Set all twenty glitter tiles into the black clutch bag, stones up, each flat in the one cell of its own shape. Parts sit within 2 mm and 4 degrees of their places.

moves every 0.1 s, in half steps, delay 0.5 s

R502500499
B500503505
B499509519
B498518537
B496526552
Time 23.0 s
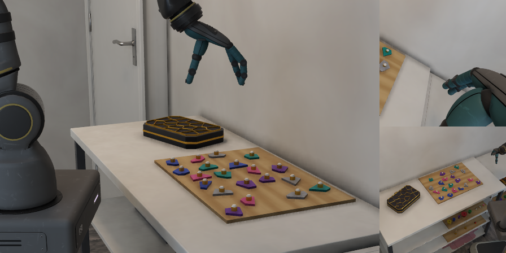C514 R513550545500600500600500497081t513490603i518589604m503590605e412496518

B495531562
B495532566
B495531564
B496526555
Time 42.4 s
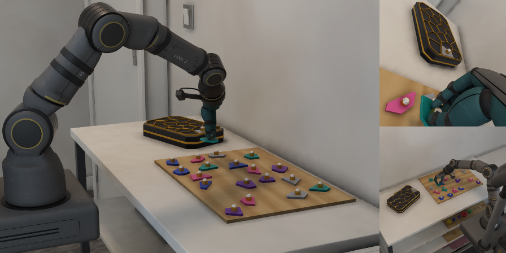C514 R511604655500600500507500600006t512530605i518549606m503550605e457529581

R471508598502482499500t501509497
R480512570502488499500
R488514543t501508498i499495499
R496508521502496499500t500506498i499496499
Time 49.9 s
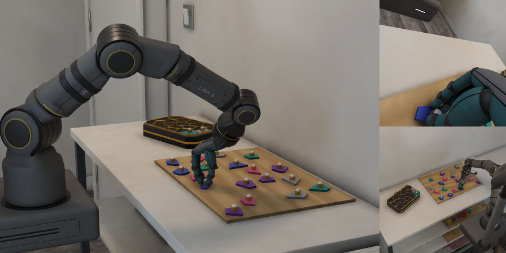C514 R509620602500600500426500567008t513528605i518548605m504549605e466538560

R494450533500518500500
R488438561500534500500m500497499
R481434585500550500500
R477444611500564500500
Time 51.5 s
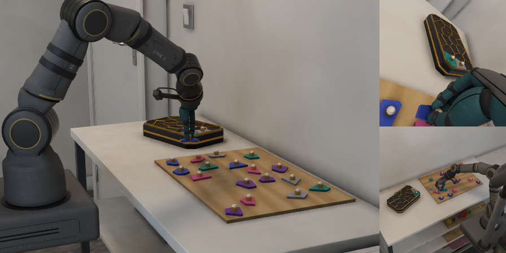C514 R498605654499600498523502597006t512530605i517547605m503550605e446522580

R474494642501582494500
R474496634499576493500
R476498620499568493500
R479506592501552494500
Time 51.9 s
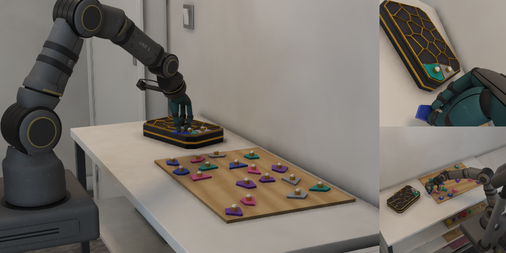C514 R493605677497600499562502578006t512530605i517547605m503550605e439524597

R485514564502538496500
R490514536500522497500
R495508519502512499500
R499504506
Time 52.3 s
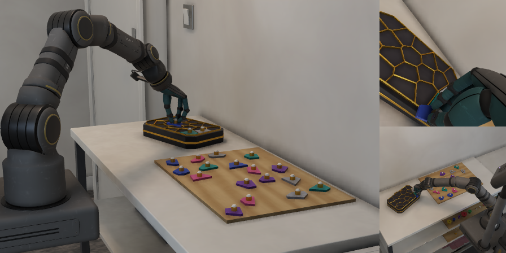C514 R489605699498600500589502545006t512530605i517547605m503550605e431536618

hold
hold
R502498499
R502500499500498500500
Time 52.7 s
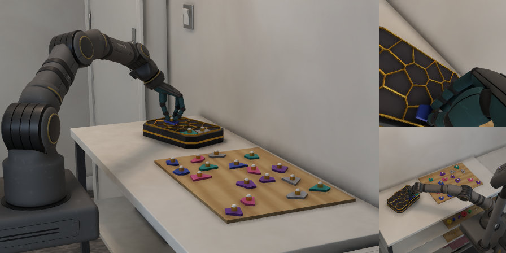C514 R486607708500600500596500529006t512530605i517547605m503550605e430547627

R502508499500492500500
R502516499500486500500
R502522499500486500500
R500522500
R500518500
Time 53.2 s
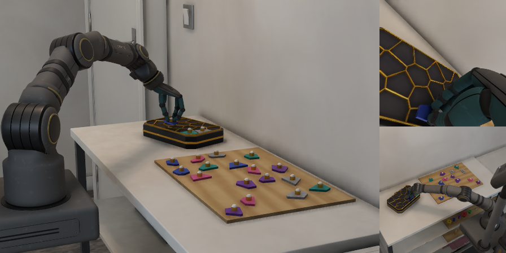C514 R486607708500600500596500528006t512530605i517547605m503550605e430547627

R500514500
R502510499
R502506499
hold
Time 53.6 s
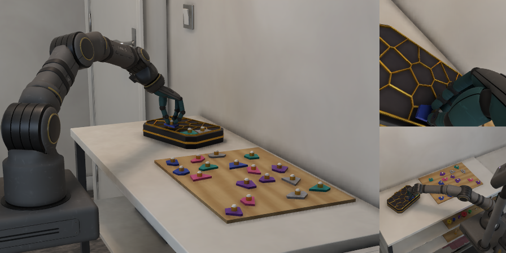C514 R486610708500600500594500535006t512530605i517547605m503550605e430547626

hold
Rt500507498i500496499
Rt500503499i500498499m500499499
Rt500499500i500501500m500501500
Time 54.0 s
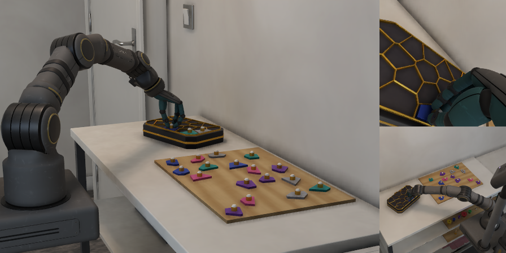C514 R486612708500600500594500535006t512530605i517547605m503550605e430548627

hold
Rt500498500i500502500m500502500
R500496497t500498500i500502500m500503500
R500482497t500496500i500504500m500505500
